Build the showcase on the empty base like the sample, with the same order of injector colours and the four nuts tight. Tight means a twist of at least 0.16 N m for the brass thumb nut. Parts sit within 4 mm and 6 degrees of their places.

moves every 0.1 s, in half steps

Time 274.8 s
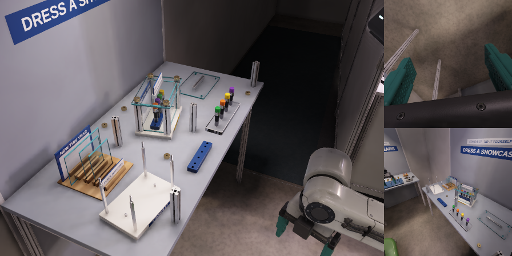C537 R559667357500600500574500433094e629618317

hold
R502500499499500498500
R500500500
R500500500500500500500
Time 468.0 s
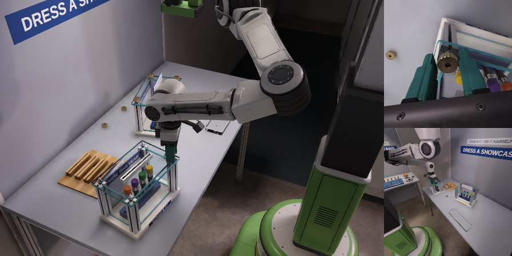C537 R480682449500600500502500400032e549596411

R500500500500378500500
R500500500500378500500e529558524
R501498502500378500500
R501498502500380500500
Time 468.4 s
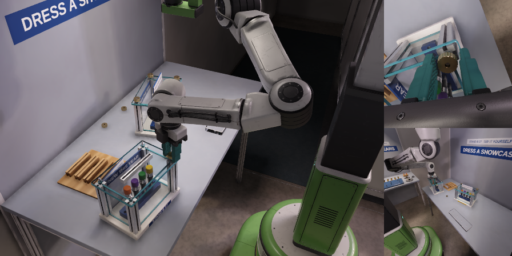C537 R480682449500600500580500440032e555609416

R500500500500380500500
R500500500500378500500
R500500500500378500500
R500500500500378500500e512568548
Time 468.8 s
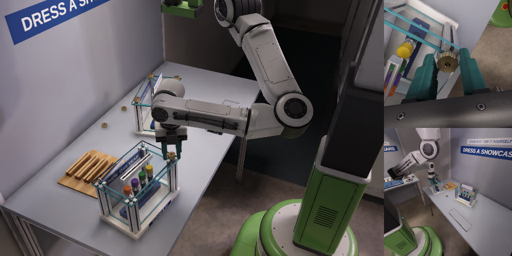C537 R480682449500600500597500524032e560624425

R500500500500386500500
R500500500500428500500
hold
hold
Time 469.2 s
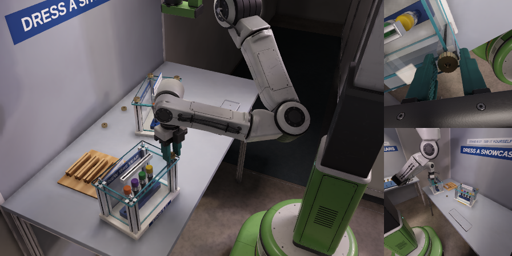C537 R480682449500600500570500571032e561633432

hold
R500500500500500500468
hold
hold
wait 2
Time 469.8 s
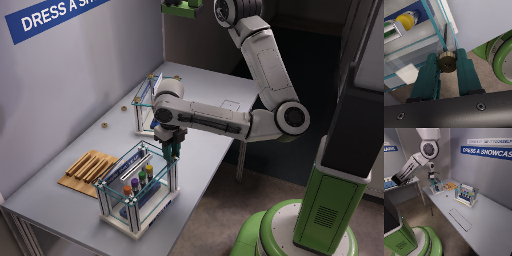C537 R480682449500600500570500571025e561633432

hold
R500498500500508500500
R500498500500550500500
R500500500500594500500
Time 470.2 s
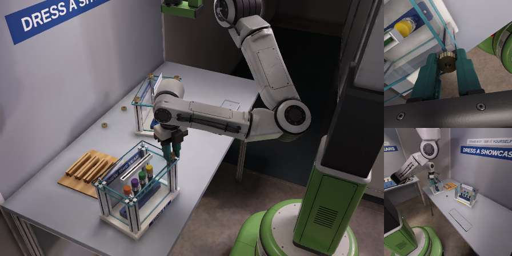C537 R480682448500600500585500552024e561631430

R501500502500616500500e487424444
R501498502498620501500
R501498502498622501500
R501498502500622500500
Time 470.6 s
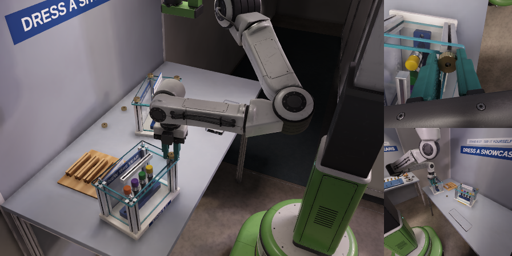C537 R480682448500600500594500467024e558616419

R501498502500622500500
R503498501500622500500
R503498501500620500500
R503498501498620501500
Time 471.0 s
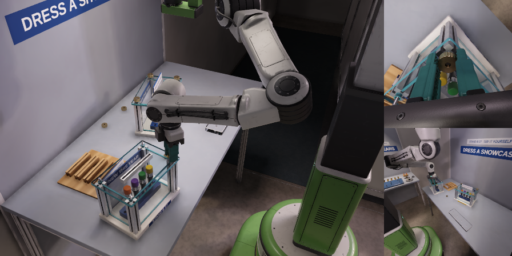C537 R480682449499600501534501406024e552602413

R503498501498622501500e465434477
R503498501499622498500
R503498501499620498500
R502498499497620499500
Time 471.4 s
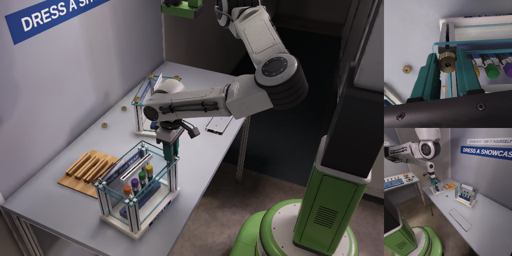C537 R480682449500600501448500415024e544589409

R502498499498622501500
R502498499500622500500
R502498499500622500500
R502498499498622501500e448444498
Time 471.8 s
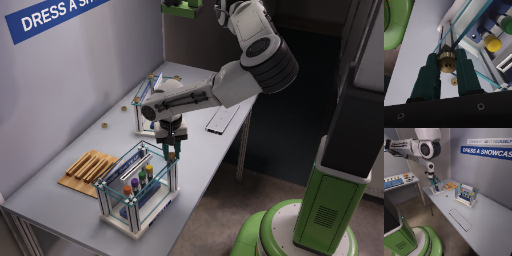C537 R480683449500600501401500488024e536578407

R502498499498620501500
R502498499498620501500
R502498499498622501500
R500498500498622501500
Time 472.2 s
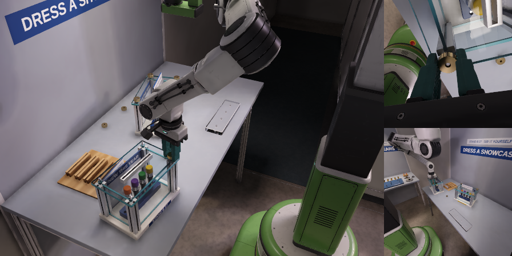C537 R480683449500600500428500569024e525567407

R500498500498622501500
R500498500500622500500
R500498500500620500500
R500498500500612500500
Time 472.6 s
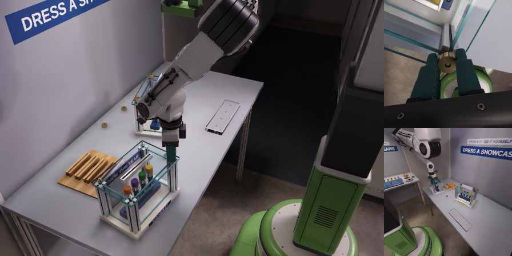C537 R480683449500600500508500600024e513558410

R500498500498572501500
hold
R500498500500504500500
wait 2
R500498500500500500510
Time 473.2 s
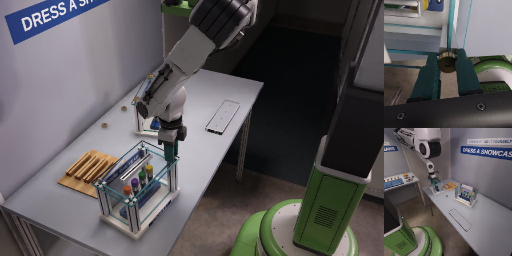C537 R480683449500600500529500596024e509555412

R500498500500500500508
hold
hold
R501500502500492500500e513510496
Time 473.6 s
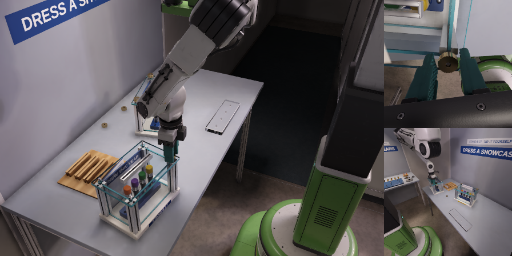C537 R480682449500600500529500596032e509555412

R501500502500450500500e540530487
R502500499500406500500
R502500499500384500500
R500500500500378500500
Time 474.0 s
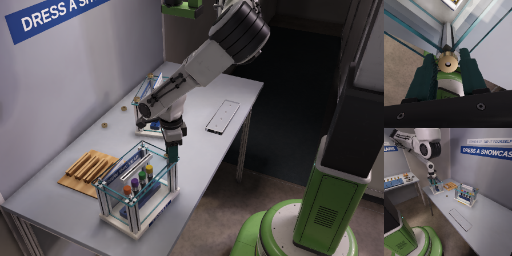C537 R481682449500600500462500592032e519562409

R500500500500378500500
R500500500500378500500
R500500500500378500500
R500500500500378500500
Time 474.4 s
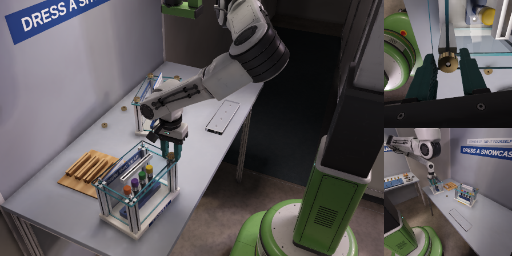C537 R480682449500600500404500528032e530572407

R500500500500378500500
R500500500500378500500
R500500500500378500500
R500498500500380500500
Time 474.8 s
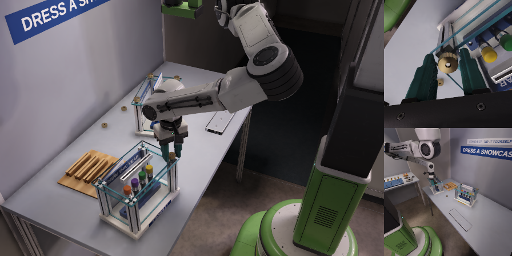C537 R480682449500600500419500442032e539583407

R501498502500380500500
R501500502500378500500
R500502500500378500500
R500500500500378500500
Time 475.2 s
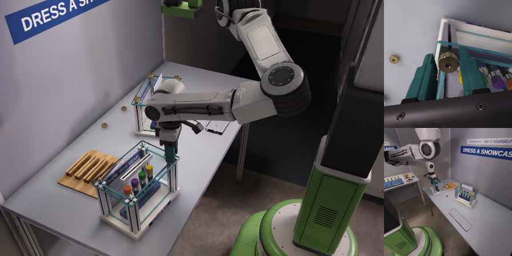C537 R480682449500600500494500400032e548595410

R500500500500378500500
R500500500502378499500
R500500500500378500500e526558527
R500500500500378500500
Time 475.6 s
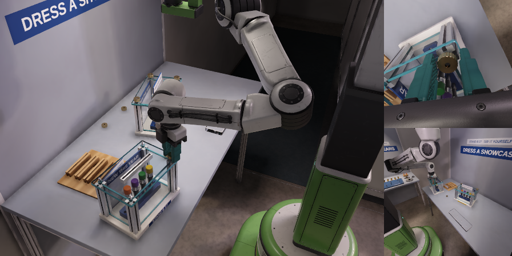C537 R480682449500600500575500433032e555609416

R500500500500380500500
R501500502500380500500
R500498500500378500500
R500500500500378500500
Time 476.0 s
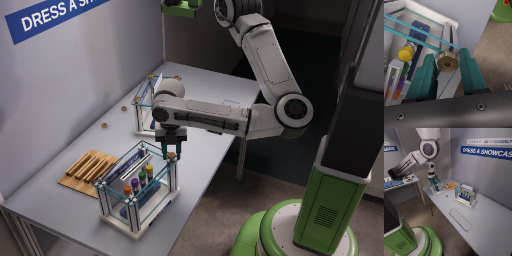C537 R480682448500600500599500517032e560623424

R500500500500378500500e508568549
R501500502500388500500
R500500500500428500500
hold
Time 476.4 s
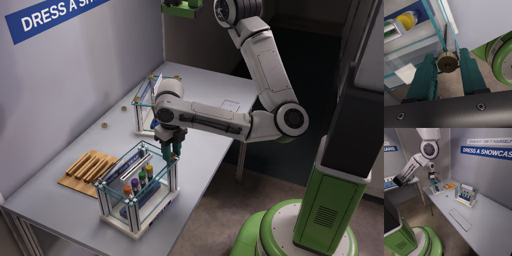C537 R480682449500600500568500573032e561636434

hold
hold
R500500500500500500468
hold
hold
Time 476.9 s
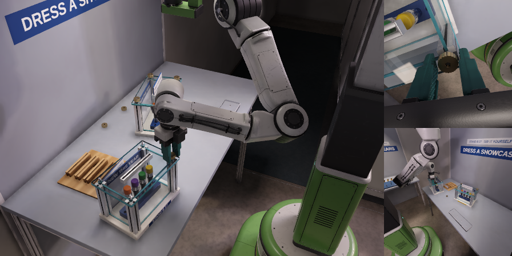C537 R480683449500600500568500574026e561636434

hold
hold
hold
R500498500500508500500
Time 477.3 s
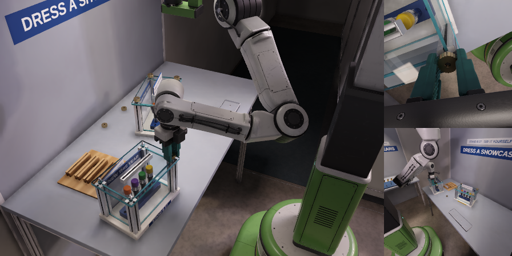C537 R480683449500600500568500573024e561636434

R500498500500550500500
R500498500500594500500
R500498500500616500500e490426443
R500498500498622501500
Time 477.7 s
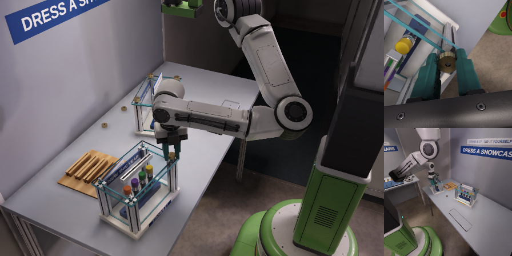C537 R480683449500600500599500514024e560626426

R500498500498622501500
R501498502498620501500
R501498502498620501500
R501498502500622500500
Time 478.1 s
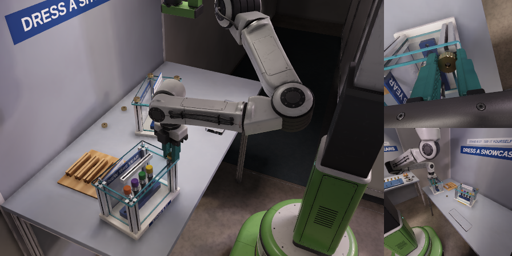C537 R480683449499600500573501432024e556612417

R503498501499622498500e468430466
R503498501499622498500
R503498501500620500500
R503498501500620500500
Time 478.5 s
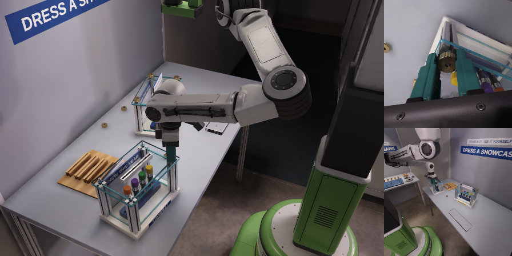C537 R480683449499600501493501400024e550598411

R502498499498622501500
R502498499497622499500e456438483
R502498499497622499500
R502498499498620501500
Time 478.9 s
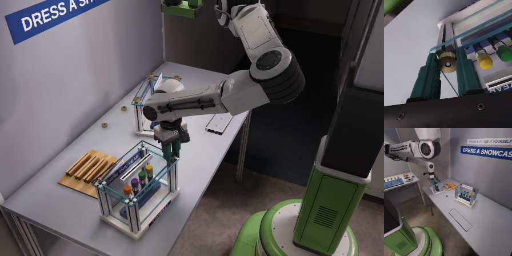C537 R480683449500600501418500443024e541585408

R502498499498620501500
R502498499498622501500
R502498499498622501500
R502498499498622501500
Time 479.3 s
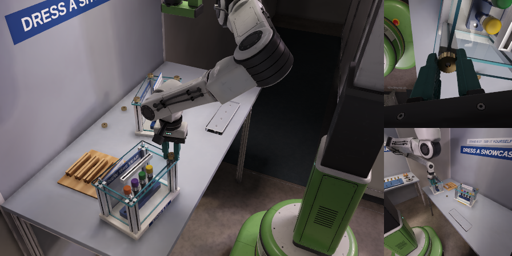C537 R480683449500600501404499528024e532574407

R502498499498620501500
R500498500498620501500
R500498500498622501500
R500498500500622500500
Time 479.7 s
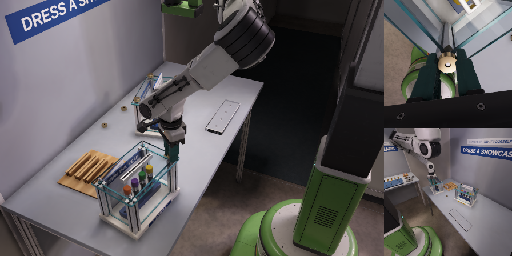C537 R480683449499600500462499592024e521565408

R500498500499622498500
R500498500498614501500
R500498500498572501500
R500498500500526500500
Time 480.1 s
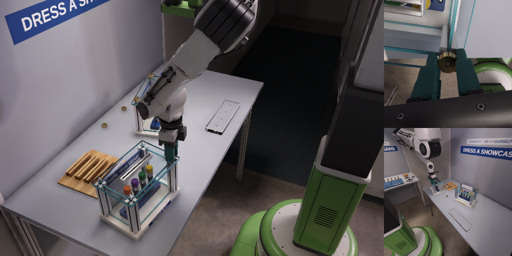C537 R480683449500600500526500597024e511557411

hold
hold
R500498500500500500510
R500498500500500500507
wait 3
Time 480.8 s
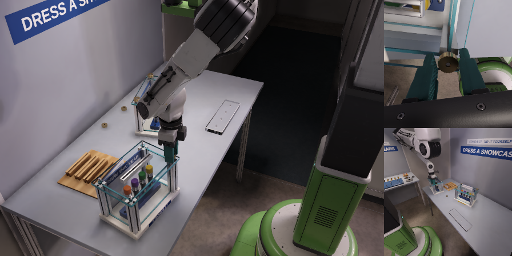C537 R480683448500600500526500597031e511557411

hold
R501500502500492500500e510510497
R501500502500450500500e537528489
R500500500500406500500
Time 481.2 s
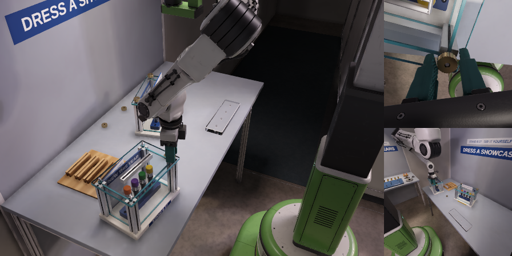C537 R480683449500600500502500600031e515559410

R502498499500384500500
R500500500500378500500
R500500500500378500500
R500500500500378500500
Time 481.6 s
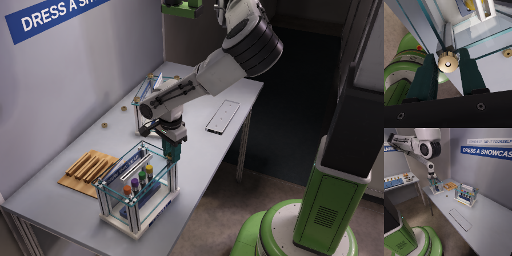C537 R480683449500600500423500564031e526569407

R500500500500378500500
R500500500500378500500
R500500500500378500500
R500500500500378500500
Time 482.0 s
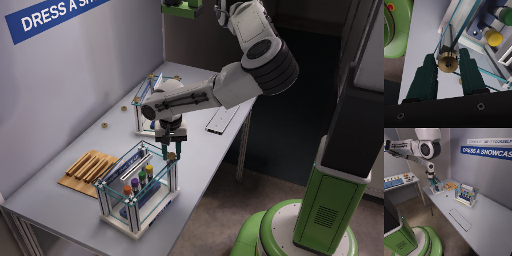C537 R480683449500600500402500480031e536579407

R500500500500378500500
R500500500500380500500
R500500500500380500500
R500500500500378500500
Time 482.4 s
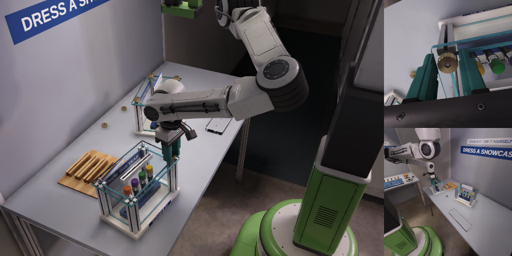C537 R480683448500600500454500411031e545591409

R501500502500378500500
R501500502500378500500
R500498500500378500500
R500498500500378500500
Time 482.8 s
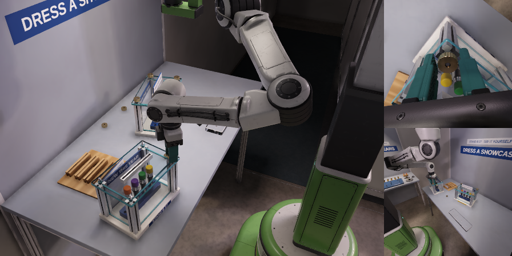C537 R480682448500600500541500409031e553604414

R500500500500378500500
R500500500500380500500
R500500500500380500500
R500500500500378500500e517564541
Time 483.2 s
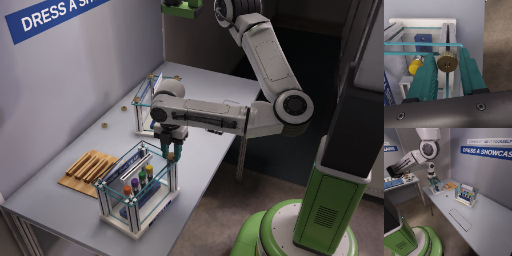C537 R480683448500600500597500475031e559619421

R501500502500378500500
R501500502500378500500
R500500500500378500500
R500500500500388500500
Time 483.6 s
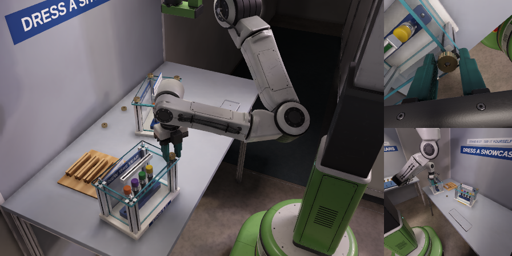C537 R481683449500600500580500560031e561634432

R500500500500428500500
hold
hold
hold
R500500500500500500469
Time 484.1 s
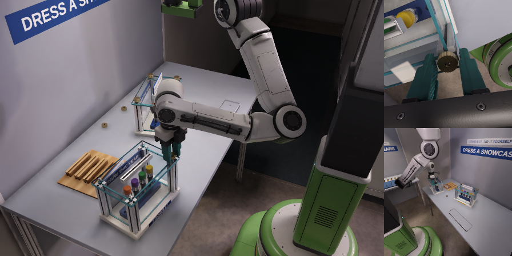C537 R481683449500600500565500576031e561640437

hold
hold
hold
hold
hold
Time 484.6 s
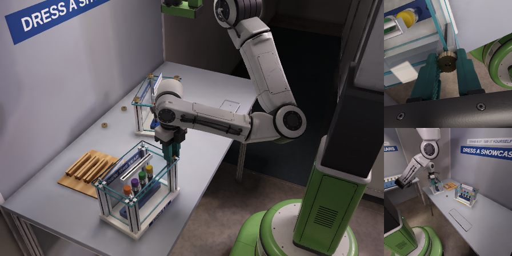C537 R480683448500600500565500576025e561640437

hold
hold
R500500500500528500500e499478480
R500500500500574500500
R500500500500608500500
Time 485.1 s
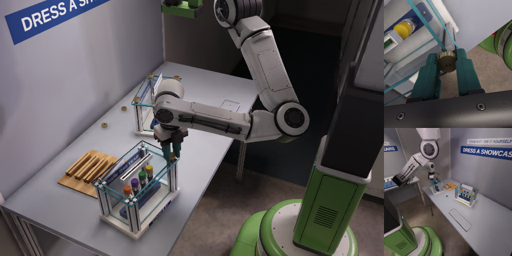C537 R480683448500600500587500549025e561635433

R501500502500620500500
R501500502498622501500
R501500502498620501500e482424449
R501500502498620501500
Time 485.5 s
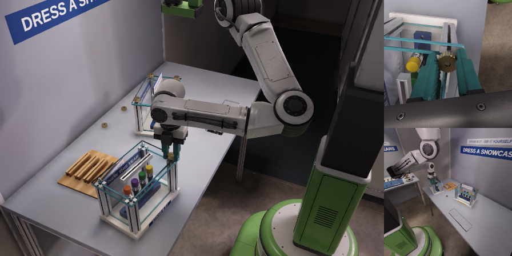C537 R480683448499600500593501463025e559620422

R501500502500622500500
R503498501499622498500
R503498501499620498500
R503498501498620501500
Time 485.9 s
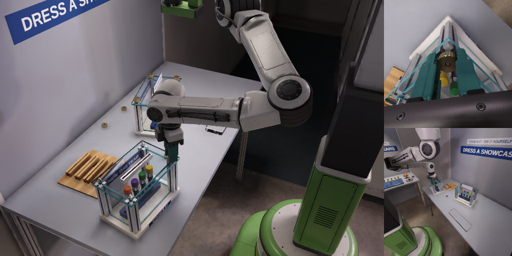C537 R480683449499600500529501404025e553605414

R503498501498622501500
R503498501499622498500
R503498501499620498500
R503498501497620499500
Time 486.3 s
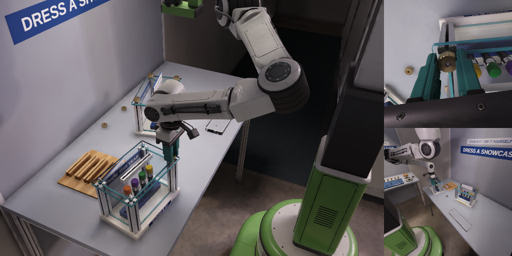C537 R480683449499600501444500417024e546592409

R502498499498622501500
R502498499498622501500
R502498499498622501500
R502498499498620501500
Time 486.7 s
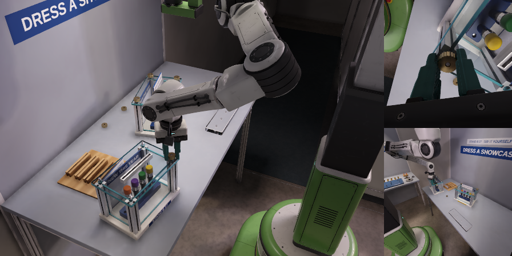C537 R480683449500600501400500492024e538581407

R502498499498620501500
R502498499498622501500
R500498500498622501500
R500498500498604501500
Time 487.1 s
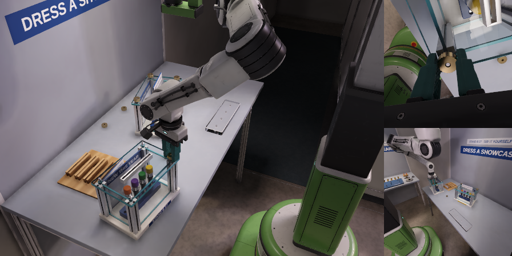C537 R480683449500600500429500570024e528570407

R500500500500480500500
hold
hold
hold
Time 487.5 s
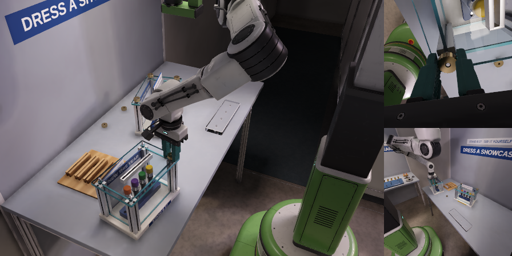C537 R480683449500600500418500557024e529571407

hold
R500500500500518500500
R500500500500538500500
R500500500500550500500e502500499
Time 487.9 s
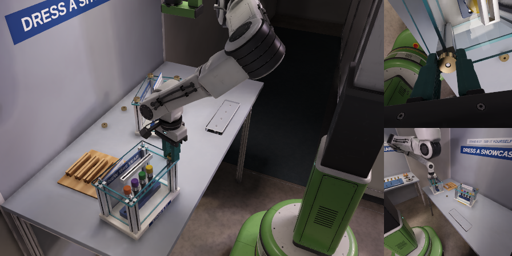C537 R480683449500600500429500570024e527570407

R501500502500548500500e513510498
R501500502500532500500
hold
hold
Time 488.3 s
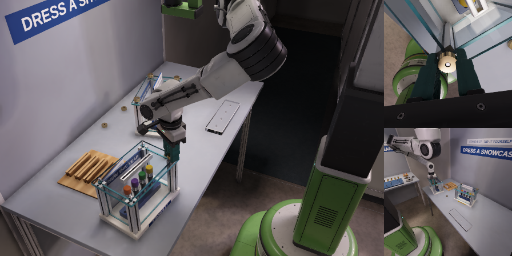C537 R480683449500600500442500582024e528571407

R500500500500502500519
hold
hold
hold
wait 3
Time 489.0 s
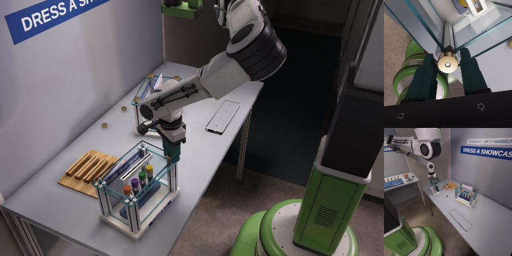C537 R480683449500600500443500582038e528571407

hold
hold
hold
R500494500
R501470502500498500500
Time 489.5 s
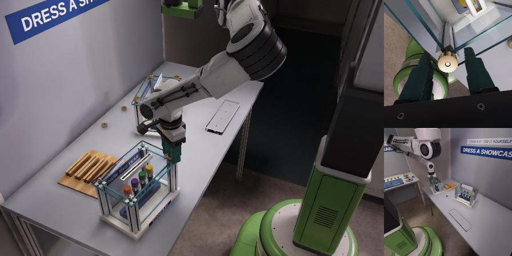C537 R480682449500600500443500582044e528571407

R498448505500492500500
R497452521500470500500
R492472539501446502500
R492496548500436500500
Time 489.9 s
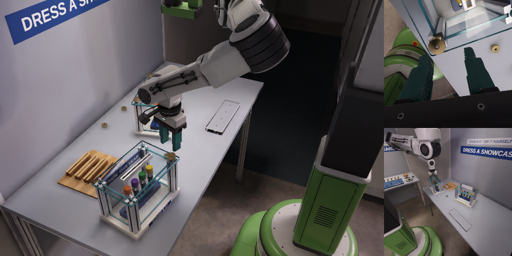C537 R479674454499600500423499563044e529567407

R493510550500434500500
R491516551500432500500
R491518551500432500500
R490522549500432500500
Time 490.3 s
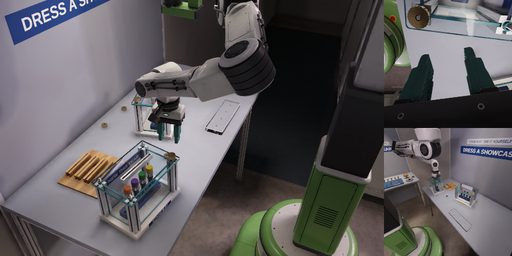C537 R478677465499600500402499519044e524580407

R492526548500432500500
R492532548500432500500
R492540548500434500500
R492546548500434500500
